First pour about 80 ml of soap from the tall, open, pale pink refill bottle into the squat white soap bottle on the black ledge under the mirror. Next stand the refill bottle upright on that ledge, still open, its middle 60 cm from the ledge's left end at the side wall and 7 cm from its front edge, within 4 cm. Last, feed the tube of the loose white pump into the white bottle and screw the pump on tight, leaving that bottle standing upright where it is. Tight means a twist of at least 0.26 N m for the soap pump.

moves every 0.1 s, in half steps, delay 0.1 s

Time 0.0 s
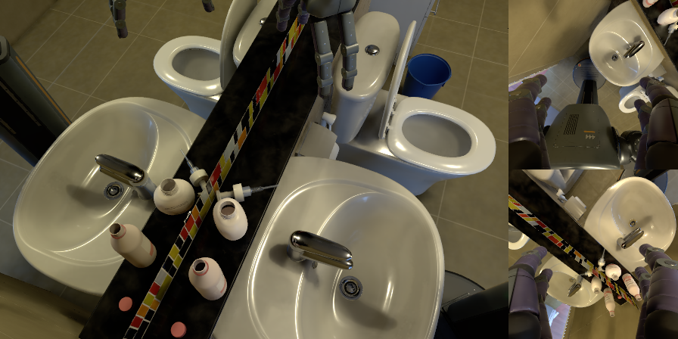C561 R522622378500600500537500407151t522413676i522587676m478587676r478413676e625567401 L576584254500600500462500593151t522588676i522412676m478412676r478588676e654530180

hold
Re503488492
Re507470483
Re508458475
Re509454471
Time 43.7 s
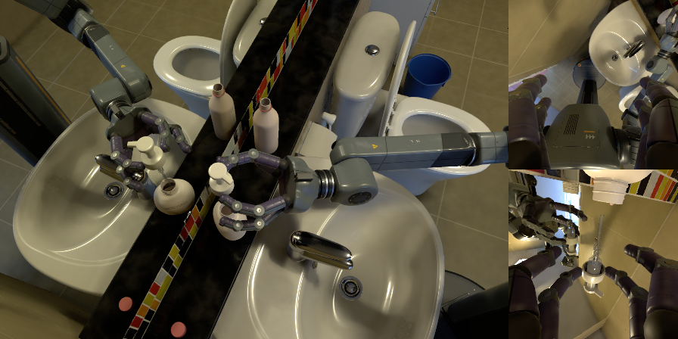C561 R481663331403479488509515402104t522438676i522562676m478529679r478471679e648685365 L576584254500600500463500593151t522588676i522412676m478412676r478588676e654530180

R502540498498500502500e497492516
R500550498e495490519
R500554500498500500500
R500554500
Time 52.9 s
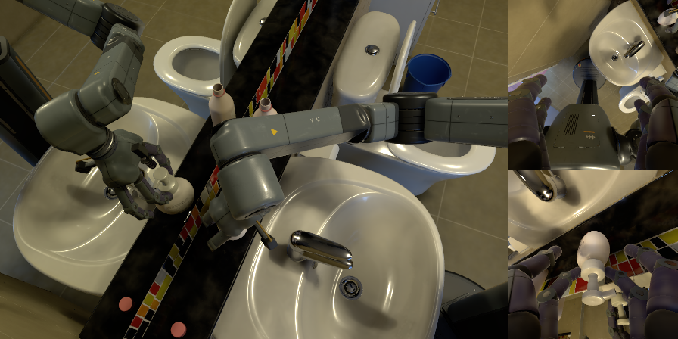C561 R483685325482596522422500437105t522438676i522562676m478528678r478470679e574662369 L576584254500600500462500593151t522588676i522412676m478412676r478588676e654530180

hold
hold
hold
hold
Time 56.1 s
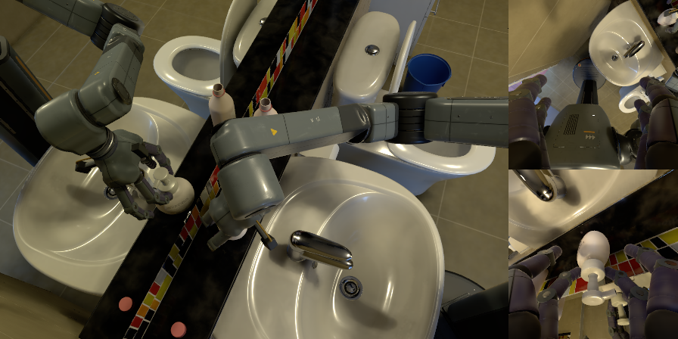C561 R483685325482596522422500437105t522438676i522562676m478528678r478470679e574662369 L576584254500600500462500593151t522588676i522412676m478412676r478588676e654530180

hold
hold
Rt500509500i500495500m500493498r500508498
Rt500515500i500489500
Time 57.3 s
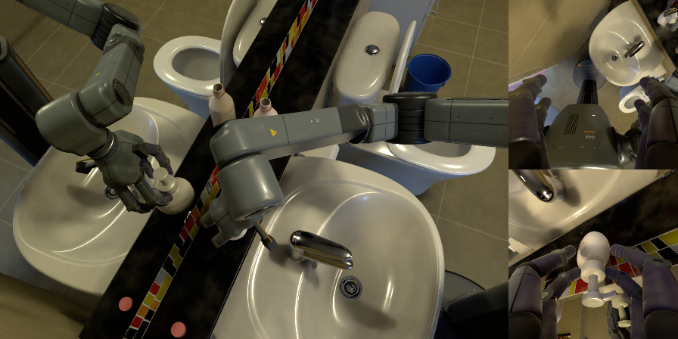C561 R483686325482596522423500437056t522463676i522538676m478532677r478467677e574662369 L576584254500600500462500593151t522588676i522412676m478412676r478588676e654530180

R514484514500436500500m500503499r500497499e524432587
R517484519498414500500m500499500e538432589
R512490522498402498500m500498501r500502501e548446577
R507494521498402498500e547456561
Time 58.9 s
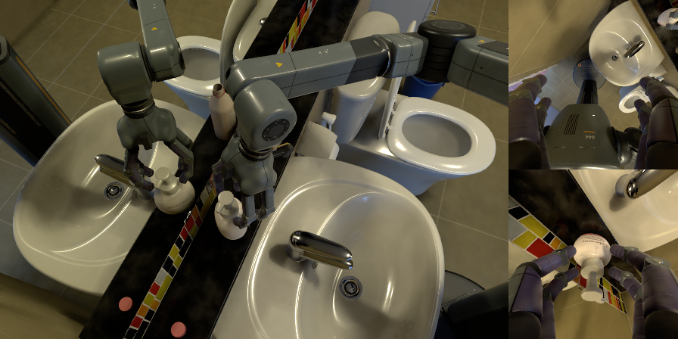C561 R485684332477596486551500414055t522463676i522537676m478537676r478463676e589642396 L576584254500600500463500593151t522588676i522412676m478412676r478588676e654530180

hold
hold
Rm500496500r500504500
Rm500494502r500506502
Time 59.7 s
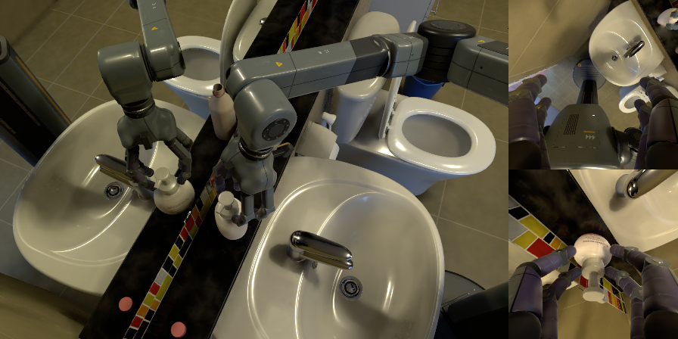C561 R485683332476596486551500414055t522463676i522537676m478530678r478470678e589642396 L576584254500600500463500593151t522588676i522412676m478412676r478588676e654530180

Rm500490499r500510499
Rm500490498r500510498
R500500500
Rr500511498
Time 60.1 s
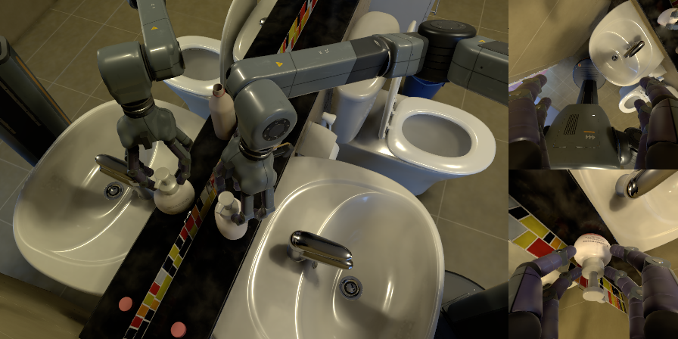C561 R485683332476596486551500414055t522463676i522537676m478528679r478470679e589642396 L576584254500600500463500593151t522588676i522412676m478412676r478588676e654530180

hold
hold
R500512500
R500524502500504500500
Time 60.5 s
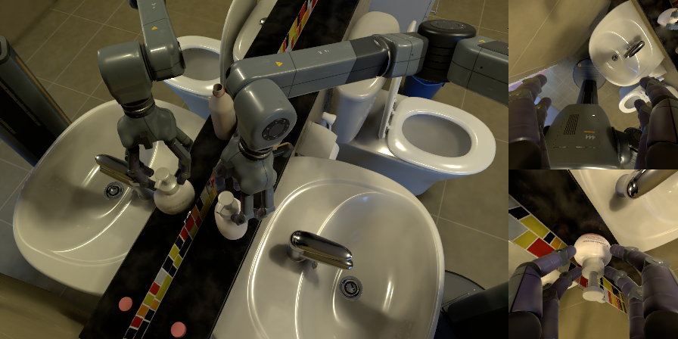C561 R485683333476596486551500414055t522463676i522537676m478528679r478470679e589642396 L576584254500600500463500593151t522588676i522412676m478412676r478588676e654530180

R503522496500522500500
R504520490500544498500
R502518486501566496500
R501518482501580496500e478524476
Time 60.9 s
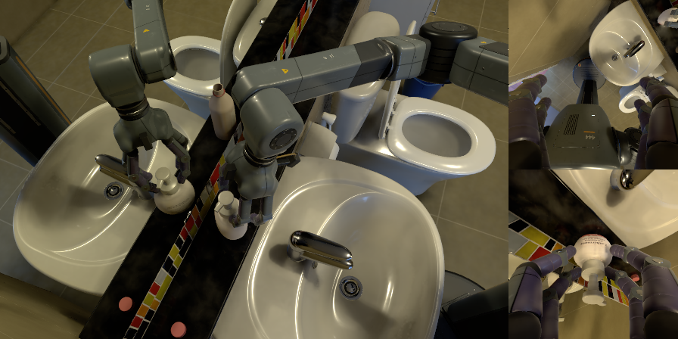C561 R485685332472596491530500405055t522463676i522537676m478528678r478471679e589643395 L577584254500600500462500593151t522588676i522412676m478412676r478588676e654530180

R499516480501588496500e468534464
R497514479501590496500e459538453
R493514481500592498500e453540441
R489512482500590498500e452540435
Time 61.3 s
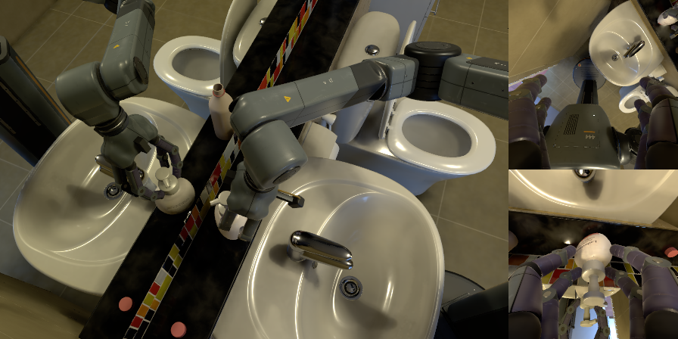C561 R485685328473596509466499406055t522463676i522537676m478529678r478471679e583649389 L577584254500600500463500593151t522588676i522412676m478412676r478588676e654530180

R488512486501578496500e458534438
R489512490501562496500
R495512495500536498500
hold
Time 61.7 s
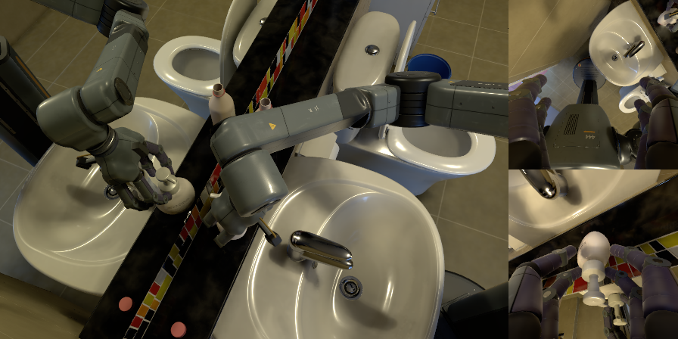C561 R483685325481596521424500435055t522463676i522537676m478529678r478471679e574655376 L576584254500600500463500593151t522588676i522412676m478412676r478588676e654530180

hold
hold
R500512502
hold
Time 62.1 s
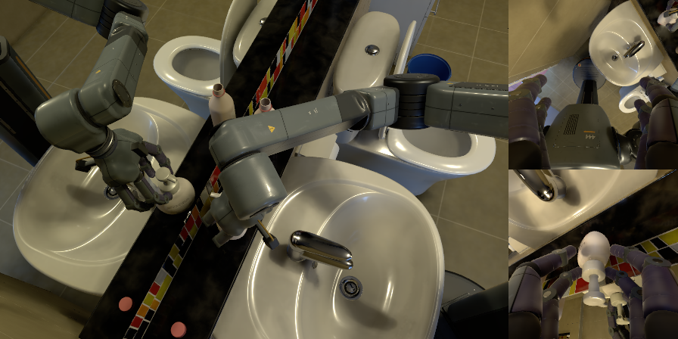C561 R483685325481596522423499437055t522463676i522537676m478529678r478471679e573656375 L577584254500600500463500593151t522588676i522412676m478412676r478588676e654530180

hold
hold
hold
hold
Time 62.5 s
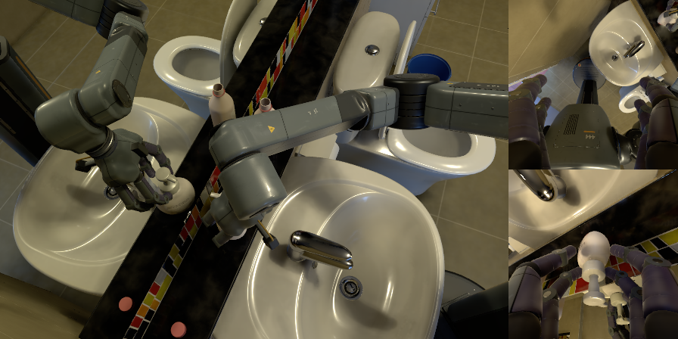C561 R483685325481596522423499437055t522463676i522537676m478529678r478471679e573656375 L576584254500600500462500593151t522588676i522412676m478412676r478588676e654530180

hold
hold
hold
Rm500495499r500505499
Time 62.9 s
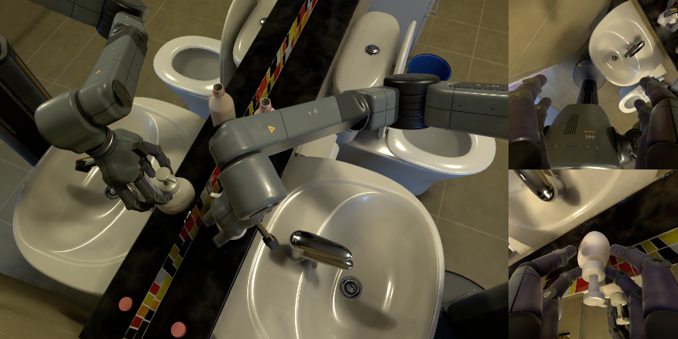C561 R483685325481596522423499437055t522463676i522537676m478529678r478471679e573656375 L576584254500600500462500593151t522588676i522412676m478412676r478588676e654530180

Rm500500501r500499500
Rt500498500i500502500m500501500r500498500
R500506502498496498500t500496500i500504500m500502500r500497500
R505492507498472500500t500495500i500505500m500503499r500496500
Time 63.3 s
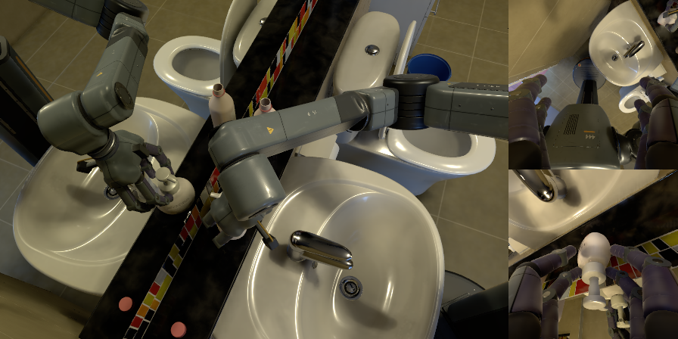C561 R483687325482596522423500436057t522462676i522538676m478531679r478470679e573656375 L576584254500600500462500593151t522588676i522412676m478412676r478588676e654530180

R511482510500442500500t500498500i500502500
R513482516500418500500t500502500i500498500m500505499r500496499
R511488520498404500500t500504500i500496500m500506499r500493498e550460567
R507494521498402500500m500504499r500495498e547462557
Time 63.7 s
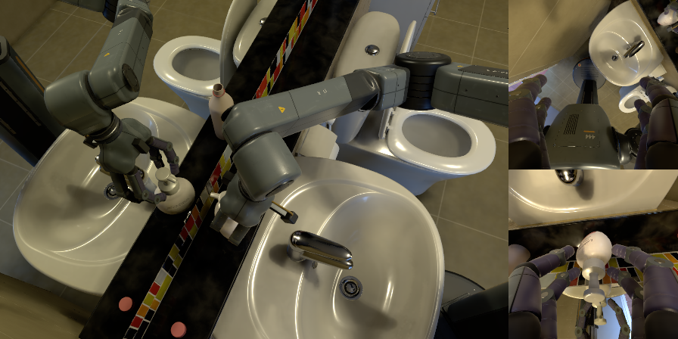C561 R485684328474596511461500408061t522460676i522540676m478535677r478465678e579651384 L576584254500600500463500593151t522588676i522412676m478412676r478588676e654530180

R501498520500408500500r500498499e539466545
R497500520500414500500m500500499r500501499e531472534
R495500517500420498500m500499499e519482519
R495500515500430500500e511490510
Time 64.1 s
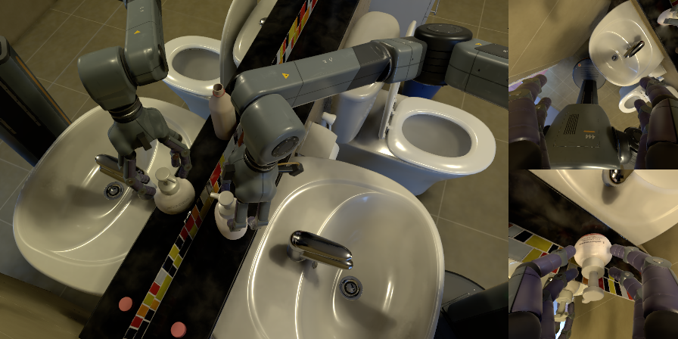C561 R485684331473596492528500404056t522462676i522538676m478538676r478462676e588643395 L576584254500600500462500593151t522588676i522412676m478412676r478588676e654530180

R497500508500458500500
hold
hold
hold
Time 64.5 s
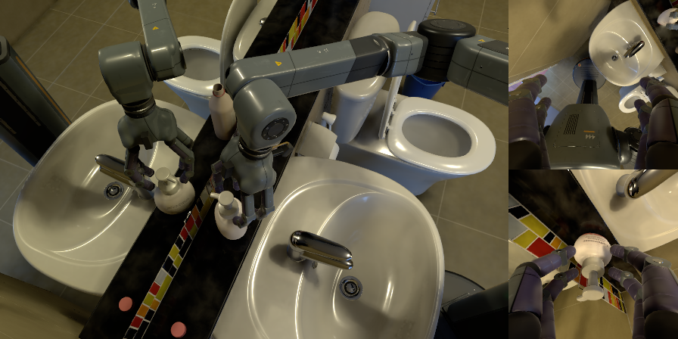C561 R484683333476596486552500414056t522462676i522538676m478537676r478463676e589642396 L576584254500600500463500593151t522588676i522412676m478412676r478588676e654530180

hold
hold
hold
hold
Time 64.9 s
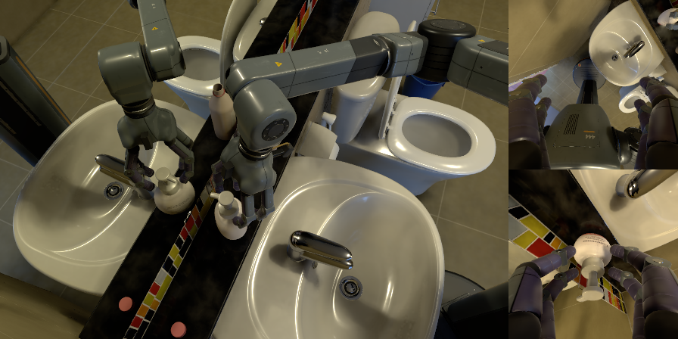C561 R485683333476596486551500414056t522462676i522538676m478537676r478463676e589642396 L576584254500600500463500593151t522588676i522412676m478412676r478588676e654530180

R500500500
hold
Rm500494501r500507501
Rm500494502r500506502
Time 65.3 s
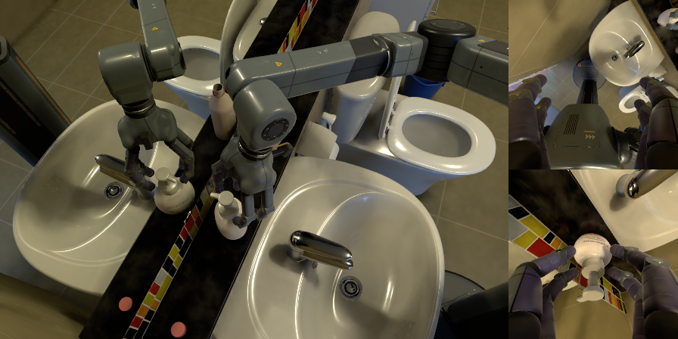C561 R484684333476596486551500414056t522462676i522538676m478537676r478463676e589642396 L576584254500600500463500593151t522588676i522412676m478412676r478588676e654530180

Rm500494502r500506502
Rm500493501r500508501
Rm500491500r500510500
Rm500490499r500511498
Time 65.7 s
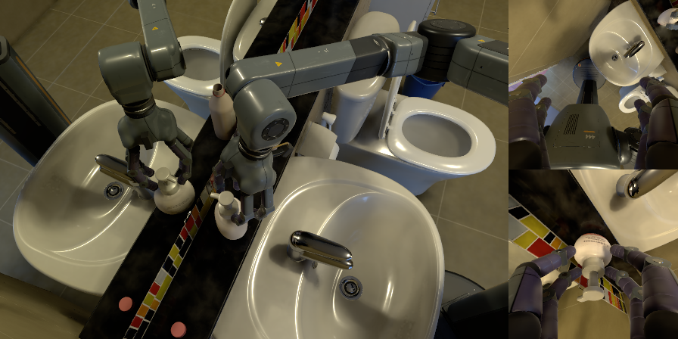C561 R484683333476596486551500414056t522462676i522538676m478530678r478470679e589642396 L576584254500600500463500593151t522588676i522412676m478412676r478588676e654530180

Rm500489499
Rm500490498
hold
hold
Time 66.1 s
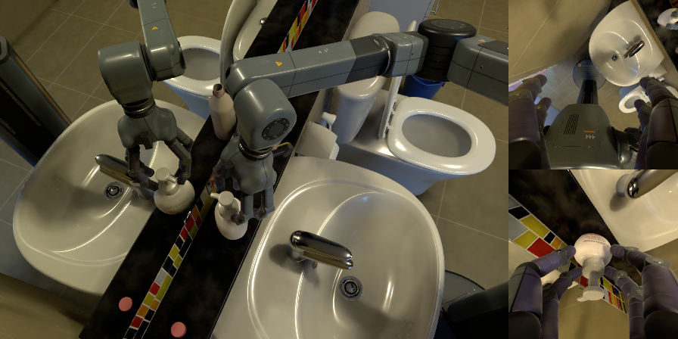C561 R485683333476596486551500414056t522462676i522538676m478529679r478470679e589642396 L576584254500600500463500593151t522588676i522412676m478412676r478588676e654530180

R500512502
R500524502500504500500
R503522496500522500500
R506520491500546498500e498518489
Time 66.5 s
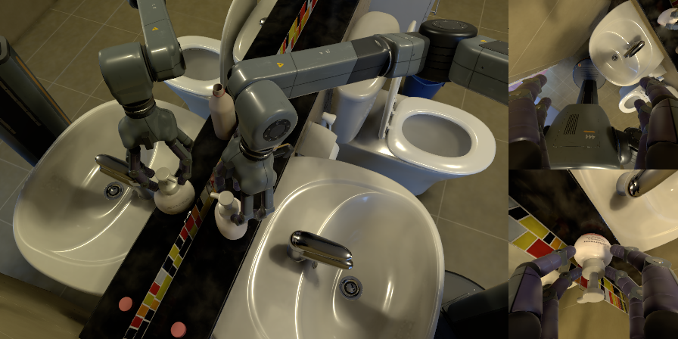C561 R485684333475596486549500413056t522462676i522538676m478529678r478471678e589642396 L577584254500600500463500593151t522588676i522412676m478412676r478588676e654530180

R504518487501566496500e490532478
R503518482501580496500e479534470
R499518480501588496500e468532462
R497516479501590496500e457534452
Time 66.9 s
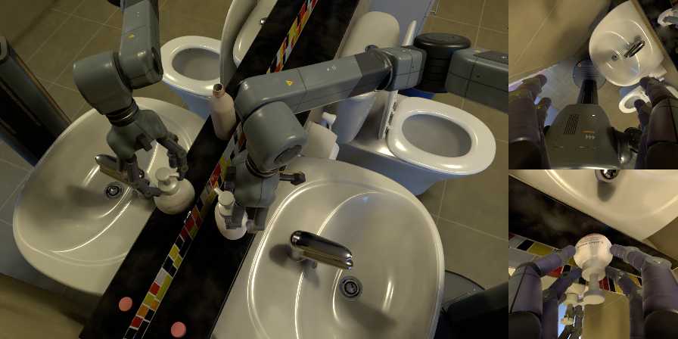C561 R485685330471596499499499400056t522462676i522538676m478529678r478471678e588647392 L577584254500600500463500593151t522588676i522412676m478412676r478588676e654530180

R493514481501592496500e453538441
R489514484501590496500e450538433
R488512486501578496500
R491512490500562498500
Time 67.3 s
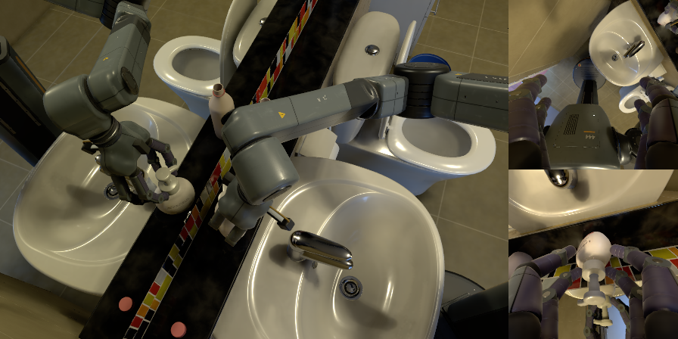C561 R484685326477596517438499421056t522462676i522538676m478529678r478471678e578654381 L577584254500600500463500593151t522588676i522412676m478412676r478588676e654530180

R494512497500536498500
R498512500
hold
hold
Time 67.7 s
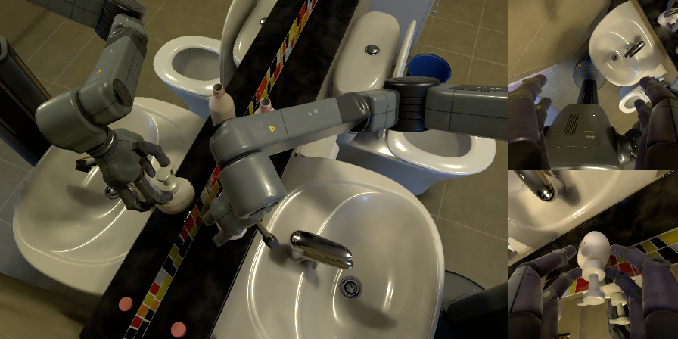C561 R483685325481596522423499437056t522462676i522538676m478529678r478471678e574657374 L576584254500600500463500593151t522588676i522412676m478412676r478588676e654530180

hold
hold
hold
R500512502
